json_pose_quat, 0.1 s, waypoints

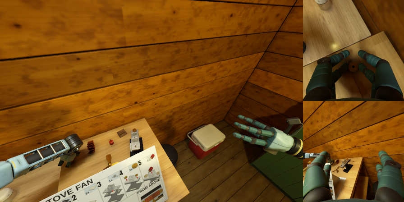R 438 -327 370, 60 80 -7, 73 -58 -37, 112, tips 19 -66 131, 19 66 131, -19 66 131, -19 -66 131. L 394 535 27, -4 53 -85, 100 8 1, 18, tips 19 18 131, 19 -17 131, -19 -19 132, -19 19 131. Base. Camera 138 6 714, 78 5 -62, 7 -100 0
{"right": {"position": [0.438, -0.327, 0.370], "rotation": [0.415, -0.704, -0.200, -0.541], "gripper": 0.112, "thumb": [0.019, -0.066, 0.131], "index": [0.019, 0.066, 0.131], "middle": [-0.019, 0.066, 0.131], "ring": [-0.019, -0.066, 0.131]}, "left": {"position": [0.394, 0.535, 0.027], "rotation": [0.203, -0.650, -0.708, -0.190], "gripper": 0.018, "thumb": [0.019, 0.018, 0.131], "index": [0.019, -0.017, 0.131], "middle": [-0.019, -0.019, 0.132], "ring": [-0.019, 0.019, 0.131]}, "base": [0.000, 0.000, 0.000]}

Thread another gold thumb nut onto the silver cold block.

{"right": {"rotation": [0.415, -0.703, -0.200, -0.541]}, "left": {"position": [0.394, 0.535, 0.029], "rotation": [0.204, -0.654, -0.704, -0.188], "gripper": 0.019, "thumb": [0.018, 0.017, 0.131], "index": [0.019, -0.018, 0.131], "middle": [-0.019, -0.015, 0.131], "ring": [-0.019, 0.018, 0.131]}}
